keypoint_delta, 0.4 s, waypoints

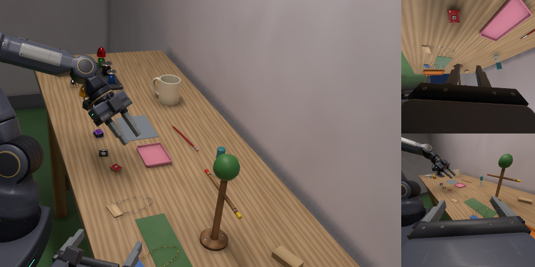R -108 650 627, 25 11 96, 97 -7 -24, 110. L -122 681 1063, 64 69 -34, 61 -19 77, 37. Camera 1659, 6 52 85, 99 -11 0

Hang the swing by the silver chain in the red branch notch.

R500500500501500500501500500 L572539395442548507437550555
